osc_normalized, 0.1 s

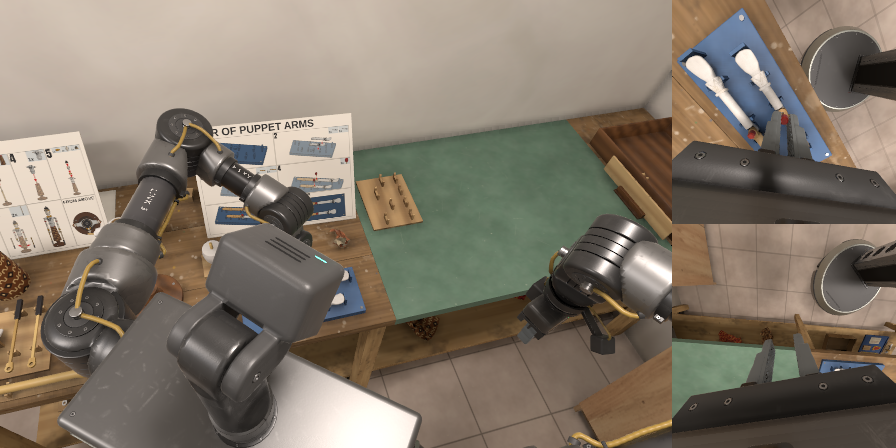R 420 -330 312, 0 0 -100, -84 54 0, 28. L 406 118 82, -2 -14 -99, -99 11 0, 11. Base. Camera -42 -122 1047, 56 22 -80, 41 -91 5

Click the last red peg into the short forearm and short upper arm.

[0.000, 0.000, 0.000, 0.000, 0.000, 0.000, 0.50, 0.001, 0.002, -0.012, 0.000, 0.000, 0.000, 1.00, 0.000, 0.000, 0.000]
